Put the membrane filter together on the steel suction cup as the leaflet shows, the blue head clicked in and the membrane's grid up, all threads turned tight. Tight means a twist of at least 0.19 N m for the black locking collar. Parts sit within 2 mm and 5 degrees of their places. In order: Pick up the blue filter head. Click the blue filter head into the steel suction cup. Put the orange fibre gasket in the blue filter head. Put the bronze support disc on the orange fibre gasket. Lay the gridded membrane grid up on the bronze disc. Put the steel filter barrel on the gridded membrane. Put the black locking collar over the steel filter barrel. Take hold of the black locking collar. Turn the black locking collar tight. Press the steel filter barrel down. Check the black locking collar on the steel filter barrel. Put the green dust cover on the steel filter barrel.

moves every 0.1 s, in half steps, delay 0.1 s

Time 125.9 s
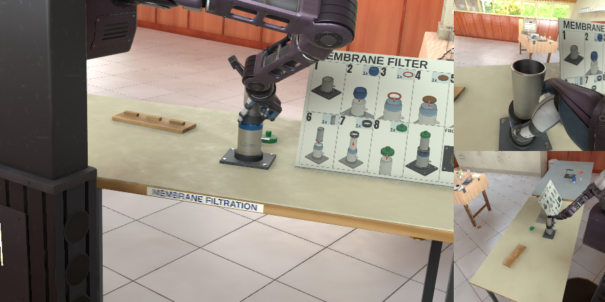C519 R520607633462582543576500565055t513505605i520573606m506572606r492534556l482533550e547537548

R498498498500516500500t501516499i499493500m500491498l501500498
R496500499500528500500r500500497l501500498
R496500499502536498500t502516498i499492499m499490498l501500498e495516524
R496500499500542498500t504516498r500500498
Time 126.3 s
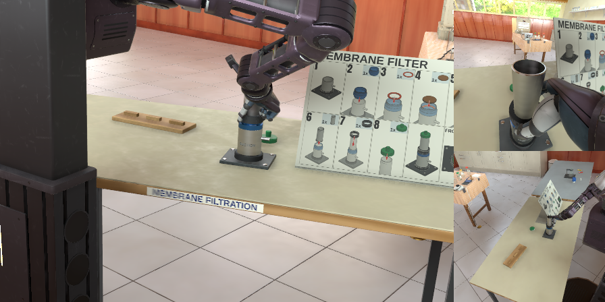C519 R520607633469582548584501554053t510507605i520573606m506573605r492534553l482533548e546539551

R496500499500542500500t506516499r500500498l500500498
R496500499500534500500t508516499i499493500r500500498
R496500501500524500500
R497500503500514500500t510516499r500500498l500501498
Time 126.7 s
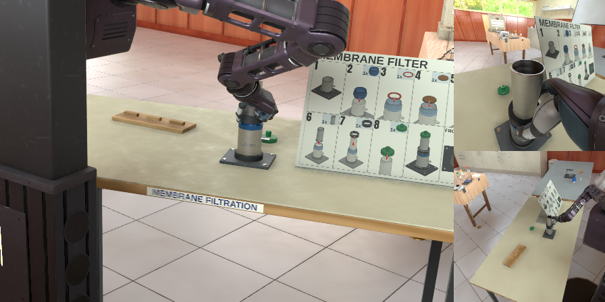C519 R520607632483582554595501530052t508507604i521572606m505571605r492534550l482533546e545543556

hold
Rt512516500i498493500r500501498
hold
Rt509512500i498494500m499494499l500501499
Rt503504500i499498500m500498500l500500499
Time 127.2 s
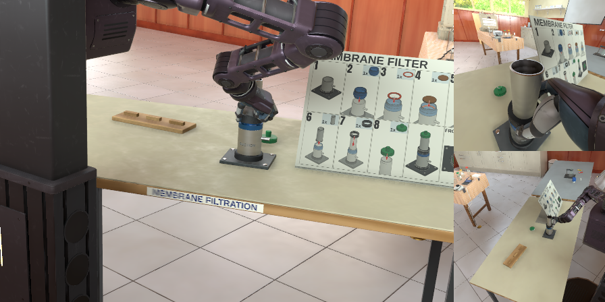C519 R520607632484582555596501527054t508506604i520573606m505572605r492534548l482534543e545544556

Rt499499500i500501500m500501500r500499501l500500501
Rt499497500i501503500m500503500l500499501
R496498501t500496500i501505500m500505500
R500486492t503494500i500505500m500506500r500500502l500500501
R504472479t504496500l500500501
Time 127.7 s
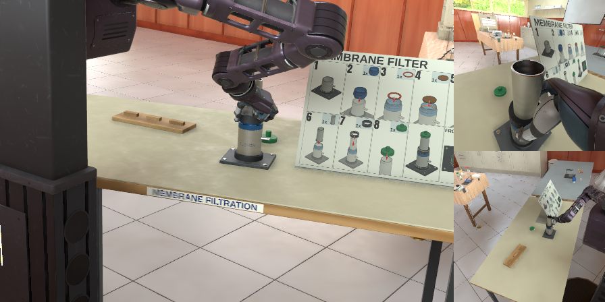C519 R520606632484582555596501527063t508502604i521578606m505577605r492533550l482534544e545543556

R508452463t504498500i499501500m500502500r500501504l501499504e511468459
R514436454500500498500r500500503e514456442
R529420455498500498500r500500503l500500503e511446428
R543412462493500497500l500500502e506440425
